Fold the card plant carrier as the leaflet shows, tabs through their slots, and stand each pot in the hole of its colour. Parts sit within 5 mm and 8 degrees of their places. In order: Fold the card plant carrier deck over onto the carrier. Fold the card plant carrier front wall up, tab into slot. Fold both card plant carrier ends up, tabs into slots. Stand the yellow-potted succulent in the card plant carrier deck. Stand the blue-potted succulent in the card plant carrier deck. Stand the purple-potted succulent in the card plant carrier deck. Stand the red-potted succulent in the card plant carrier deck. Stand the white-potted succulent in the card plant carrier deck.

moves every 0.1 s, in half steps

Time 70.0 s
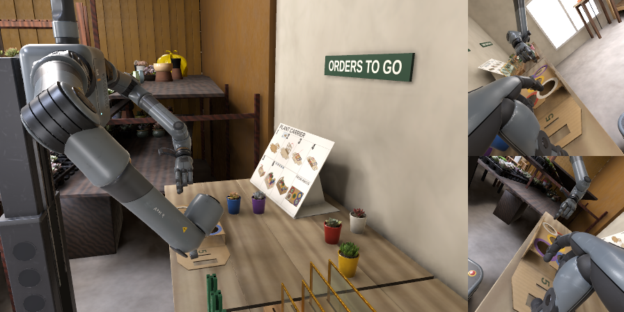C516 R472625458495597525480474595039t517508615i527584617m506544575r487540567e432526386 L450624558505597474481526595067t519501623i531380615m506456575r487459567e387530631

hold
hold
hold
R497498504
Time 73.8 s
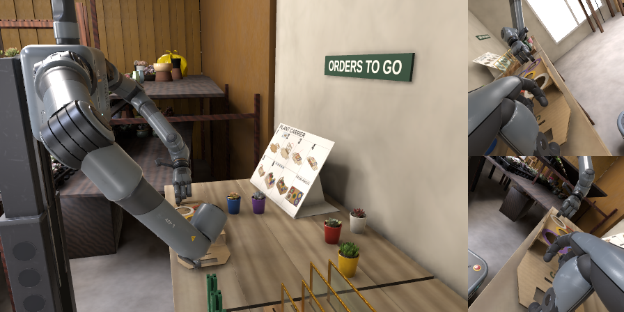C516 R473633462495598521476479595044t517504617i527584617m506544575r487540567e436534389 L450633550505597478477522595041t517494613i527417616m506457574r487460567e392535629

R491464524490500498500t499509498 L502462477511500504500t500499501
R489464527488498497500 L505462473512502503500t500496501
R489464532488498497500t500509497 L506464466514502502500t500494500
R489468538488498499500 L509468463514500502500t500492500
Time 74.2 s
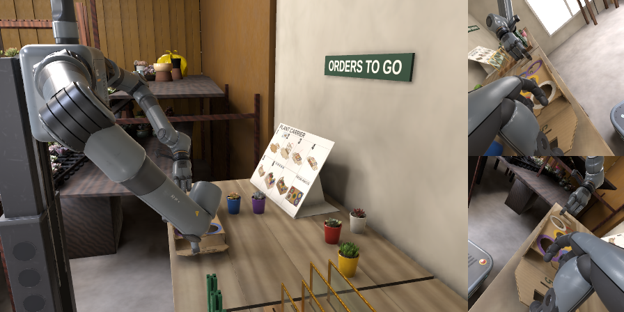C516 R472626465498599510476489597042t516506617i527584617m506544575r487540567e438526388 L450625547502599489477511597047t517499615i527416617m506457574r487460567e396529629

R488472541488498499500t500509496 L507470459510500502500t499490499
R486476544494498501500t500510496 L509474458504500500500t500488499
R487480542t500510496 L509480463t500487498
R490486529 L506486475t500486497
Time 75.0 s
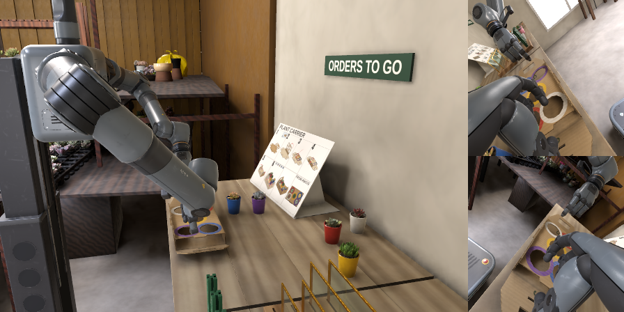C516 R471617470499600506475494597032t517516613i527584617m506544575r487540567e440520388 L451616542502600494477506597032t517484614i527416617m506457574r487460567e396527630

R498536463528500507500t500494503 L480536534473502495500t500506502
R499548465530502508500t500493503 L482550533471500494500t500507502e469526499
R502552466532502507500 L484552532470500492500e449554495
R501550469529500504500t500498500 L483546526471502494500
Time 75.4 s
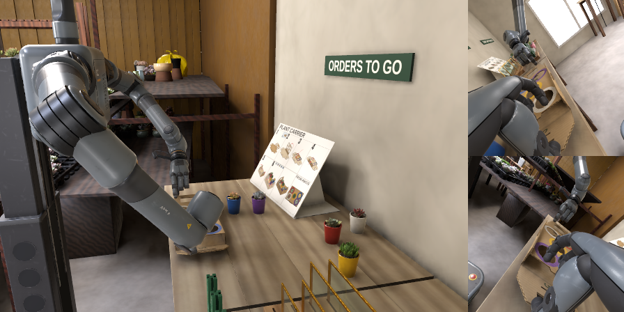C516 R470626462492596528477471593038t517509616i527584617m506544575r487540567e434530387 L447626550507596472478528593038t517490616i527416617m506457574r487460567e389531630

R499540474524500504500 L485538520475502494500
R499526483515500504500 L491526513482500495500
R498512492
L500502500t501501500
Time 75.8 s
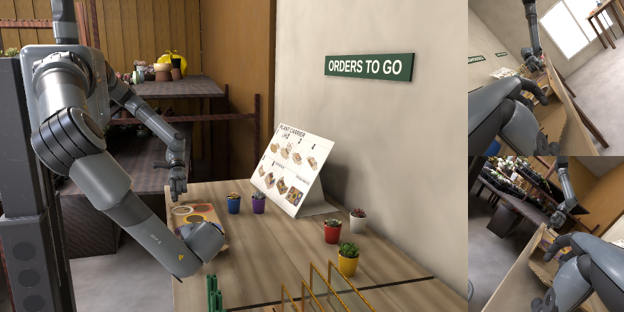C516 R470632459490591539478459588039t517509615i527584617m506544575r487540567e433537389 L445631552510591460479541589039t517491616i527416617m506457574r487460567e383539628

L500500500
hold
hold
R500500500
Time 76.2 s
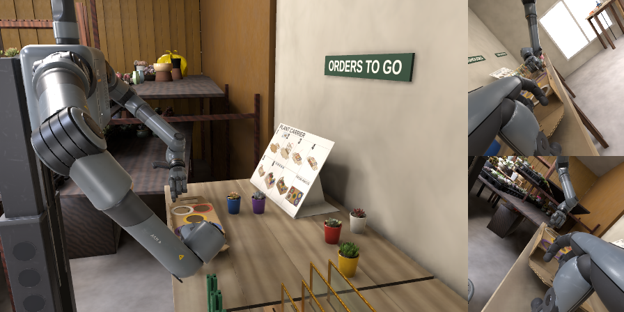C516 R470632459490591539477460589039t517509615i527584617m506544575r487540567e433537389 L445631552509591460479541589040t517492616i527416617m506457574r487460567e383539628

R502500499
hold
hold
R499502503 L499502498503500501500
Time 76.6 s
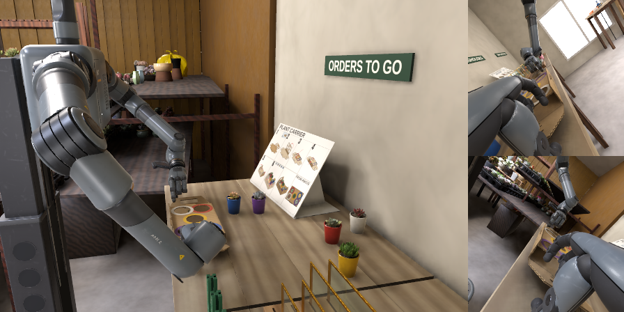C516 R470632458490592539477460589039t517509615i527584617m506544575r487540567e433537389 L445631552509591460479541589040t517492616i527416617m506457574r487460567e383539628

R495504518489500496500 L501504493512500503500
R491504533480500494500 L507504486520500504500
R491502537483500497500 L509502478514500502500
R494500534492500497500 L507500472508500503500
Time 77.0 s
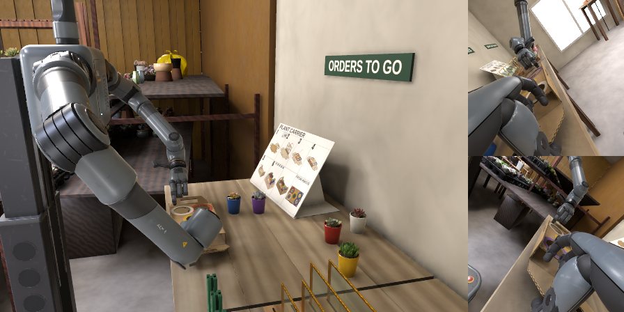C516 R469633465492595529477470592039t517509615i527584617m506544575r487540567e434535389 L446632549507595470478531593040t517492616i527416617m506457574r487460567e388536629

R492492526492500497500 L506492475511500504500e538478502
R493480519485500496500 L505480482517500503500
R493474519480500496500 L505474482520500504500
R493474523478500495500 L504472476520500504500t499499500
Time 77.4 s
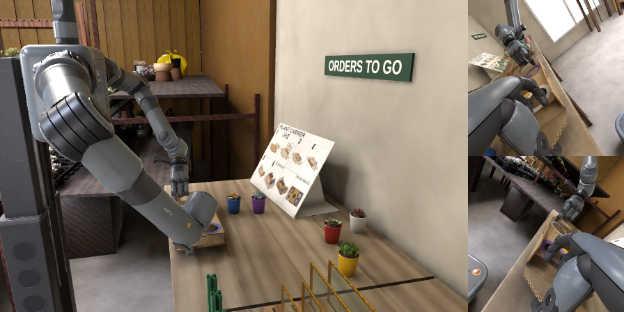C516 R467629469496598518476482595039t517508615i527584617m506544575r487540567e437531389 L447628545504598482478519596040t517492616i527416617m506457574r487460567e397529629

R493476528478500495500 L506474471522500505500
R492476530478498495500 L507476468522498505500
R492480530482498495500 L510482469519498502500
R492486530488500497500 L510486469512498501500
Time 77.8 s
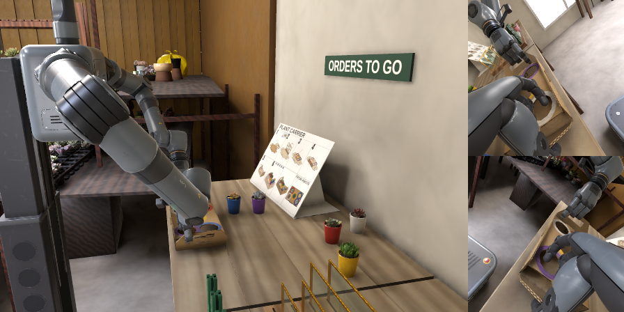C516 R466625475500600504475496597039t517508615i527584617m506544575r487540567e443524391 L449624538501600496477504597040t517492616i527416617m506457574r487460567e400531628

R491492528498500501500 L509490472502498499500
R492494526506500504500 L508494474493500499500
R492498526511500504500t500501501 L506498475489500496500
R494498525512500503500 L506498475489500496500
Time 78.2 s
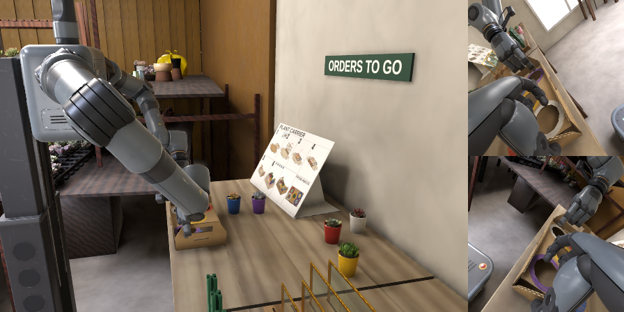C516 R465624481498600508475492597040t517508616i527584617m506544575r487540567e445525393 L450622533502600492477509597040t517492616i527416617m506457574r487460567e402535626

R495500522510500502500 L505500478490500498500
R494500520510500502500 L504500480490500498500t501499499
R495500518 L503500483
R495498513t501502499 L503500488497500499500t501499500
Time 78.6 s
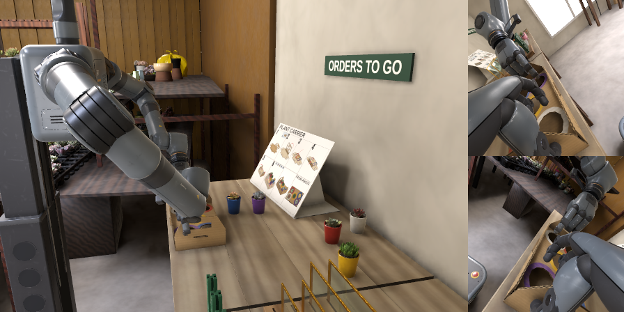C516 R464623485497599513476487596040t517507616i527584617m506544575r487540567e444529393 L451622529503599487477514596040t517492615i527416617m506457574r487460567e403537625

R497498512 L503500488
R497500512t501503499 L503500488
R497500512t500503499 L501500488
R495498513 L503500488
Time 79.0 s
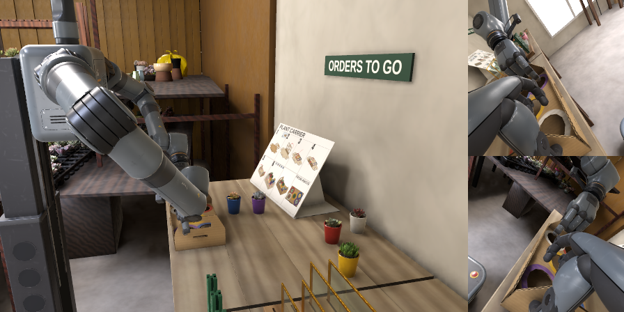C516 R463623486497599513476487596042t518505616i527584617m506544575r487540567e445529394 L452622527503599487477513596042t518494616i527416617m506457574r487460567e403538625

Rt499505499 Lt499496499
Rt499507499 Lt499494499
R497500504t499508498 L499500498
R502500495 L501500502t499493499
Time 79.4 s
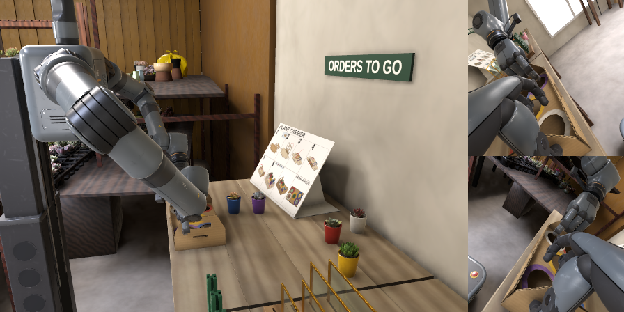C516 R463623486497599513476487596041t517507616i527584617m506544575r487540567e445529394 L451622527503599487477513596041t517493616i527416617m506457574r487460567e403538625

R515500484t499508498 L515500489t499493498
R529498473t499506498 L530500470
R543498464 L544498457e549516472
R552500460 L556498449t500496499e557516466
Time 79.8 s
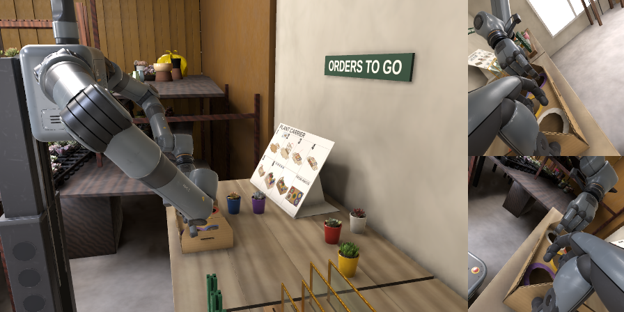C516 R471623479497599513476487596037t517510615i527584617m506544575r487540567e444528392 L458622522503599487477514596038t517491615i527416617m506457574r487460567e409540622

R564500461t500503499 L566498451e559518461
R570498465 L572496455e560514458
R575498471e520504515 L577496461
R577498477e525508521 L581496466
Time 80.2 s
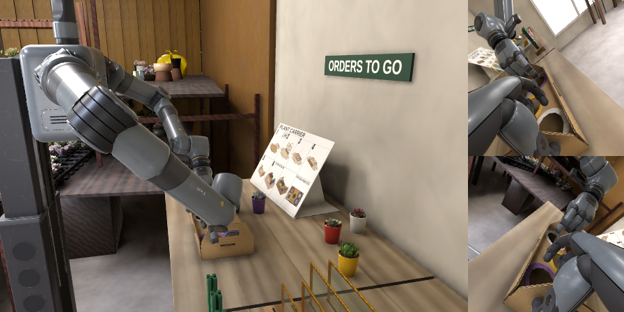C516 R484623471497599513476487596038t517509615i527584617m506544575r487540567e446529394 L472622514503599487477514596039t517491615i527416617m506457574r487460567e422543613

R579498485502500499500t500503500e527512525 L583496474t500497500
R577498490 L579496480
R569498496 L571496486
R555498500 L557496491
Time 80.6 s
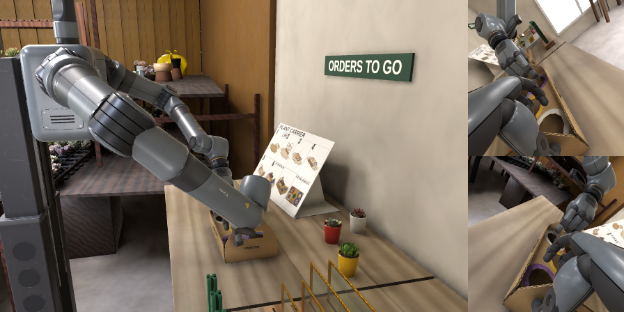C516 R502623468497599514476486596039t516508615i527584617m506544575r487540567e452532400 L490622511503599487477514596040t517492616i527416617m506457574r487460567e432541604

R530498503 L533496495
Rt501504500 L512496497
R500498504
hold
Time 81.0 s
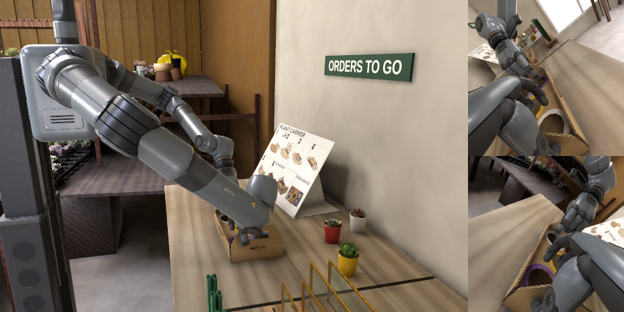C516 R504623468497599513476486596040t517508616i527584617m506544575r487540567e454533402 L492622511503599487477514596040t517492616i527416617m506457574r487460567e434541602

hold
R501500493t500504499 L497500508t501495500
R503500483 L494500520
R503496483t500503499 L495498518
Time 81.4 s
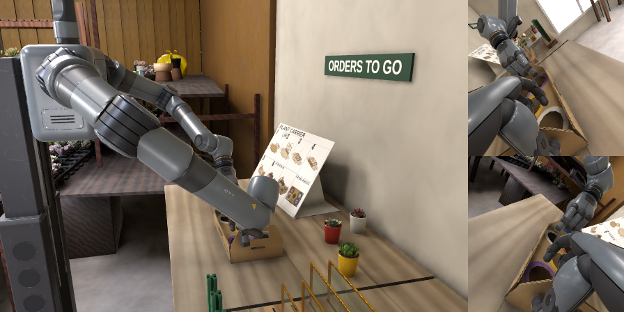C516 R505623466497599514476486596036t517511615i527584617m506544575r487540567e453533401 L492622513503599486477514596035t517488615i527416617m506457574r487460567e433541603

R502488490t500499500 L496492511t500502500
R499472494501502497500t500497501 L498474505498498501500t500504500
R499454494501502493500 L500454504498494501500
R498438492500504487500 L497436508497486499500
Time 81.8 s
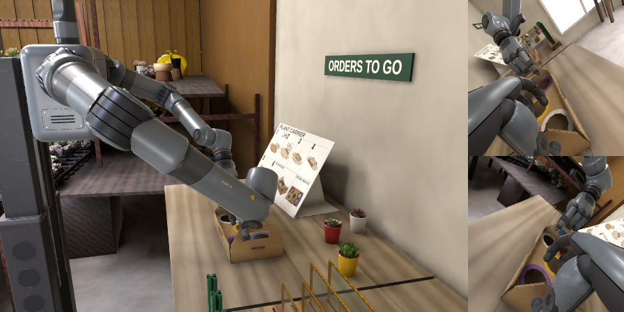C516 R505616464501599514476486596039t517509616i527584617m506544575r487540567e451529398 L491615514504599485474515595039t517491616i527416617m506457574r487460567e432538607

R497428488504506480500 L492428511495478498500
R492442488505508473500 L490442511490472498500
R489464492506508466500 L489464510488468499500
R489476492505508464500 L490476507488464499500
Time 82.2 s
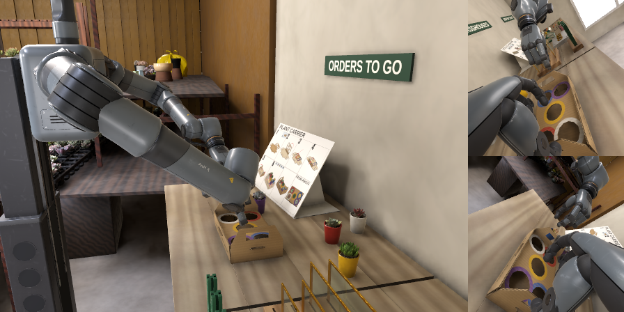C516 R504605462523596517479488597039t517508616i527584617m506544575r487540567e442519389 L490604516509598480454522586039t517491616i527416617m506457574r487460567e424538614

R493480490505510464500 L491480504490464498500
R493480490508510465500 L491480504490464498500
R491480491508510465500 L489480505488466499500
R492484493505510469500 L492484506490470498500
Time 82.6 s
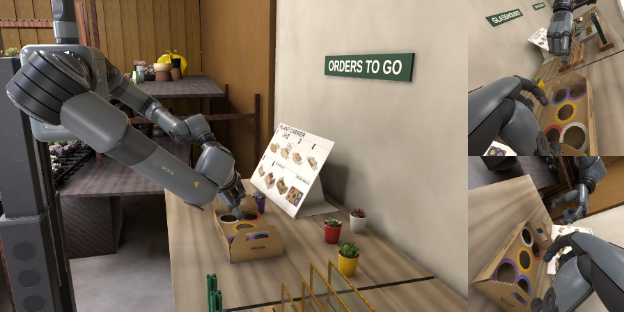C516 R503600460548586518483489598039t517508616i527584617m506544575r487540567e430515384 L488599517515596476434528569039t517491616i527416617m506457574r487460567e410550615

R493488494504508476500 L494488505495476498500
R498494496 L496494502497486499500
R502500499500500496500
hold
